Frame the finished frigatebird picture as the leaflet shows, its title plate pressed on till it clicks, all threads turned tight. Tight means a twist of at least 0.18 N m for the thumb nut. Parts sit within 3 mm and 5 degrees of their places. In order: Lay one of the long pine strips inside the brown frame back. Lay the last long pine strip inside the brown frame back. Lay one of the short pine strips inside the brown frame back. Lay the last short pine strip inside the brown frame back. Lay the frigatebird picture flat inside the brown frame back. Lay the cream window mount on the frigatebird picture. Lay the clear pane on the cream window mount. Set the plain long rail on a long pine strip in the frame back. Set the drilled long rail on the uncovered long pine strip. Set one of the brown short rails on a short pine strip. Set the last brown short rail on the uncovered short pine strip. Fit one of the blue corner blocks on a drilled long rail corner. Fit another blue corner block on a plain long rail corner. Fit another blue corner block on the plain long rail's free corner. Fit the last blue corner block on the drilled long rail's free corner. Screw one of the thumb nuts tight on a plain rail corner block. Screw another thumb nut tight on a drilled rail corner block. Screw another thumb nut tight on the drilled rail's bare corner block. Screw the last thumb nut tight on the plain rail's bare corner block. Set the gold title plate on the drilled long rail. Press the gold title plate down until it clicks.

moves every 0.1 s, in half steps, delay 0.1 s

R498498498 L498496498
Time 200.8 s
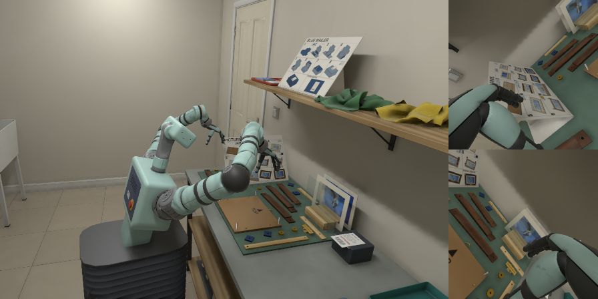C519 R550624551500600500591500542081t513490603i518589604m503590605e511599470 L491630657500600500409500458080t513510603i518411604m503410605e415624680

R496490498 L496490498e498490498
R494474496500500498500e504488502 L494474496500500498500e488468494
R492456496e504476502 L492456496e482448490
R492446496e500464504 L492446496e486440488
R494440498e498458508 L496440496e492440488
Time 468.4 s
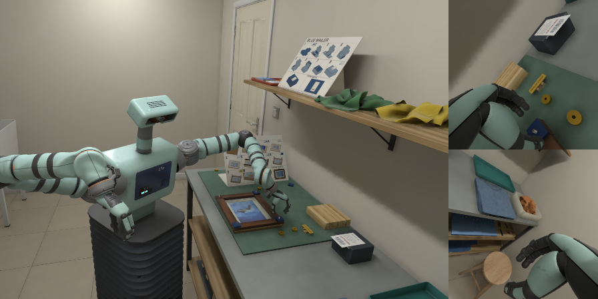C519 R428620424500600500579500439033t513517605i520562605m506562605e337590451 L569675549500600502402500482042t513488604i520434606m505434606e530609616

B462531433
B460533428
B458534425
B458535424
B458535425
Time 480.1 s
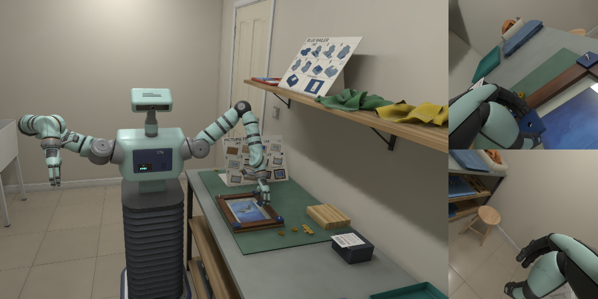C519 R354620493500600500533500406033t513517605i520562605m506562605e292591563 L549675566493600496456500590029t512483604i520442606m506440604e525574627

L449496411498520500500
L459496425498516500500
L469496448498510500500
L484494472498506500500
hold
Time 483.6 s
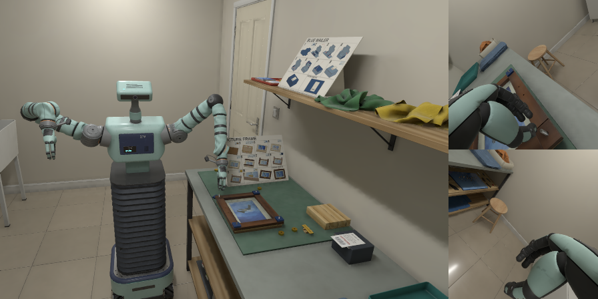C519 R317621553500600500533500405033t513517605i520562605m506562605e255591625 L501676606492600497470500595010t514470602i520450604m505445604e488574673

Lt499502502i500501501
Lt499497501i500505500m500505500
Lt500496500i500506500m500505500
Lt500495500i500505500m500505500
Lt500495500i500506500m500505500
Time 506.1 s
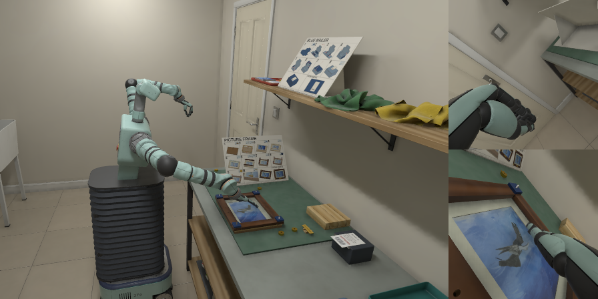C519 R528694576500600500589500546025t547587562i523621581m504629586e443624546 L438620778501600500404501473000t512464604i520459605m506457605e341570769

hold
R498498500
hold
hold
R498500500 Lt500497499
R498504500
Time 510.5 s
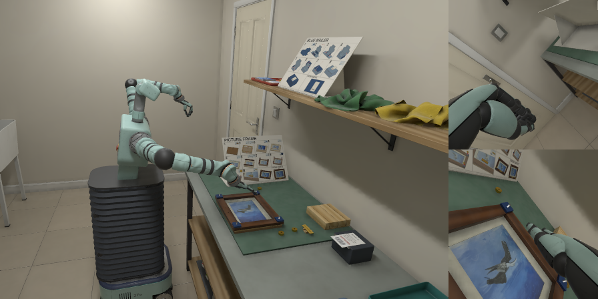C519 R527676580500600500589500546025t547587562i523620581m504629586e440614545 L438620778501600500404501473000t512464604i520459605m506457605e341570769

hold
hold
Rt502499501i500499502
Rt515484510i499492509m500494505
Rt518460525i498482517m501485512
Rt500436537i498474520m501473517
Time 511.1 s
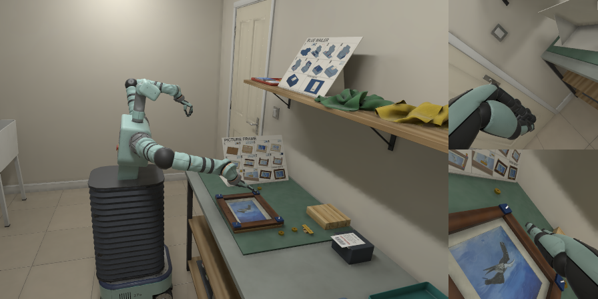C519 R527675580500600500589500546028t555580567i522616586m504626589e440614545 L438619778501600500404501473000t512464604i520459605m506457605e341570769

Rt465422534i498480513m501467514
Rt451435520i499484508
Rt463460505
Rt482481498
Rt490492498
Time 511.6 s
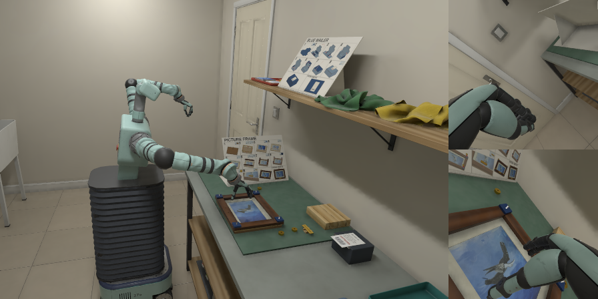C519 R527675580500600500589500546081t520494605i520590604m505591605e440614545 L438620778501600500404501473000t512464604i520459605m506457605e341570769

Rt494497499
B507496501
B520490501
B534483500
B543478499
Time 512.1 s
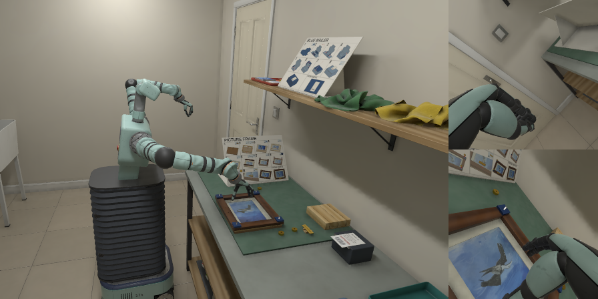C519 R531674579501600499589499546081t513490603i520589604m505590605e449614543 L441619777502600500404502473000t512464604i520459605m506457605e350570768

B545477500
R506502498 B542479500
B533483500
B519490500
hold
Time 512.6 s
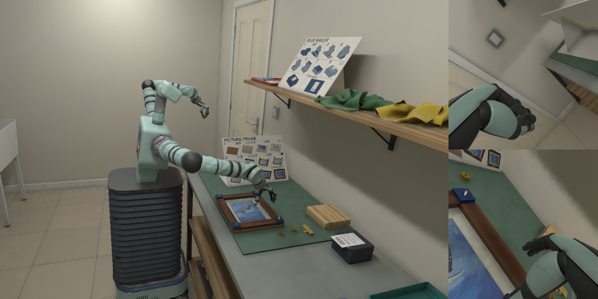C519 R559677575499600500589501546081t513490603i520589604m505590605e470613539 L470620772500600500404500473000t512464604i520459605m506457605e371570763

hold
hold
hold
hold
hold
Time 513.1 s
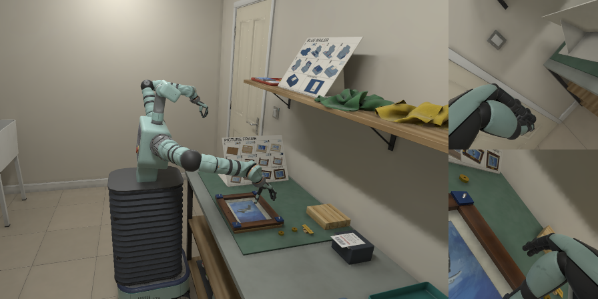C519 R556675575500600500589500546081t513490603i520589604m505590605e470614540 L467619773501600500404501473000t512464604i520459605m506457605e372570764

hold
hold
hold
hold
R502500526500492500500t500505501i500490501m500494500
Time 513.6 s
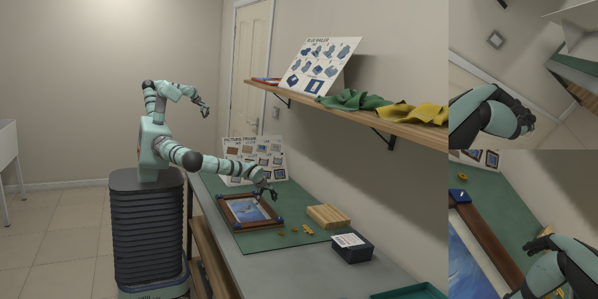C519 R557675575500600500589500546081t513490603i520589604m505590605e470614540 L468619773501600500404501473000t512464604i520459605m506457605e371570764

R503502554500482500500t500510501i500485501m500489500
R503502576500474500500t500511501i500485501m500488500
R501502590500470500500t500513500i500487500m500488500
R501502598500470500500t500512500i500488500m501488500
R501502598500468500500t500511500i500495500m501488500
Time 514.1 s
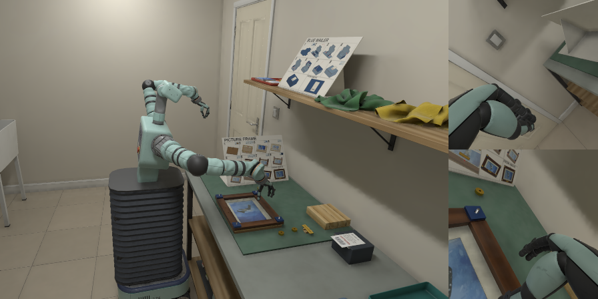C519 R558676593500600499577501563057t513503605i520571605m505576605e478622545 L468620773501600500404501473000t512464604i520459605m506457605e371570764

R503502596500468500500t500505500i500495500m500490500
R503504598502468500500t500504500m500495500
R501504598502468500500t500504500m500497500
R501502596500468498500
R503502598500468498500t500501500i500499500
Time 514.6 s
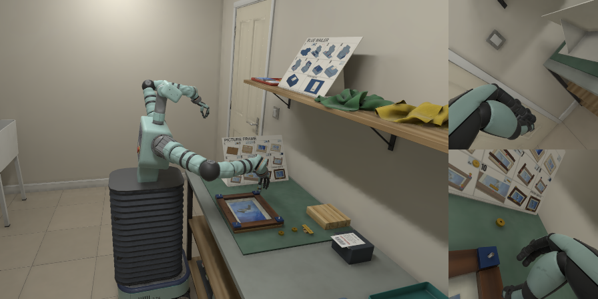C519 R559678620499600499555501584039t513513605i520564605m506565605e491631557 L468620773501600500404501473000t512464604i520459605m506457605e371570764

R503504598502468500500t500505499i500496500m500496499
R501504596502468500500t500501500i500499500m500499500
R501502590500470498500i500501500e539512575
R501500574500476498500i500502500
R499500552500482500500m500501500
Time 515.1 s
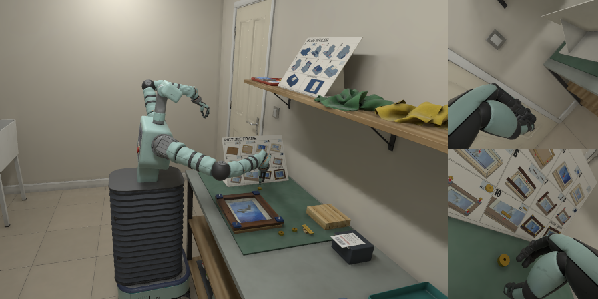C519 R560680646500600499528501596035t513515604i520563605m506563605e502636576 L468620773501600500404501473000t512464604i520459605m506457605e371570764

R498498528
hold
hold
hold
hold
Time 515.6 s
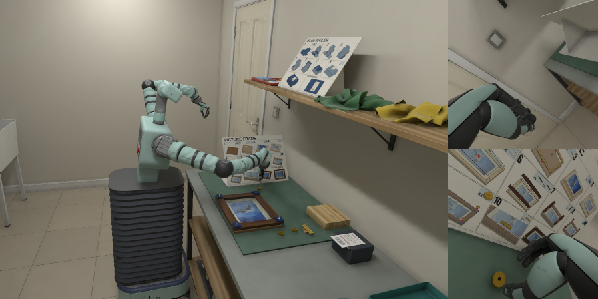C519 R560680651500600499522501598036t513515605i520564605m506564605e503637580 L468620773501600500404501473000t512464604i520459605m506457605e371570764

hold
R500498498
R500496496
hold
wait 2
R498520502500498498500
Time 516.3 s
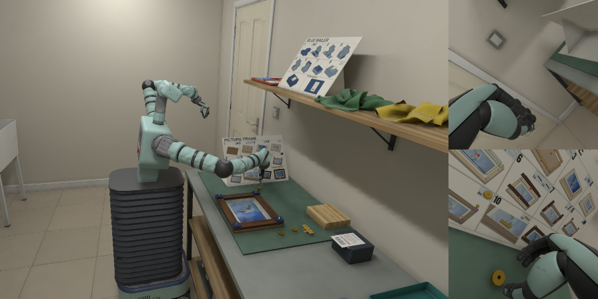C519 R560680651500600499522501597036t513515605i520564605m506564605e503637580 L468620773501600500404501473000t512464604i520459605m506457605e371570764

R498542506
R498550506
R498546504502500500500
R498540500
R496532500
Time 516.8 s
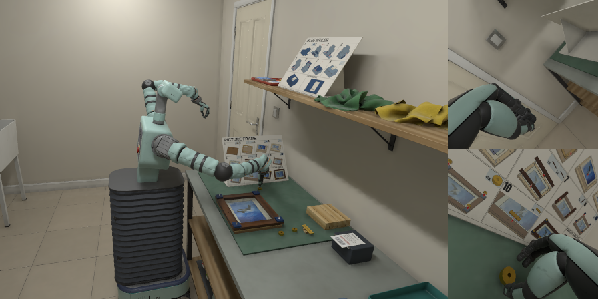C519 R560692652500600500521500598036t513515605i520564605m506564605e502644582 L468620773501600500404501473000t512464604i520459605m506457605e371570764

R496518500
R498504500
hold
hold
Rt500505500i500495500m500495500
hold
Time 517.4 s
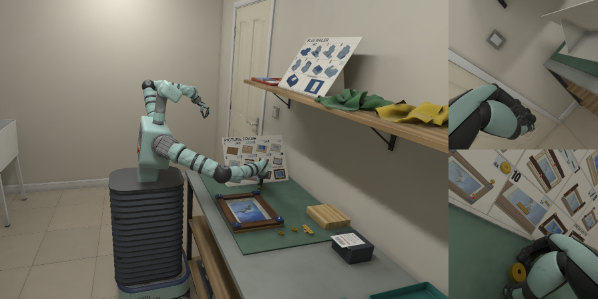C519 R560696652500600500521500598036t513514605i520564605m506563605e502645582 L468620773501600500404501473000t512464604i520459605m506457605e371570764

Rt500505500m500495500
Rt499505500i500495500m500495500
Rt499505500i500495500m500495500
Rt500505500
Rt500504499i500499500
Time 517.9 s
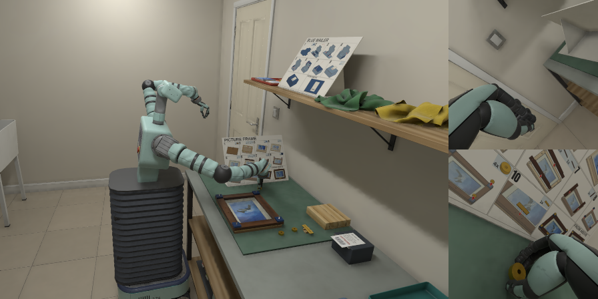C519 R560696652500600500521500598022t513521605i520556605m506556605e502645582 L468620773501600500404501473000t512464604i520459605m506457605e371570764

Rt501508498i499498499m500497499
Rt501511497i499496499m499495498
hold
Ri499494499m500494498
Rm500494498
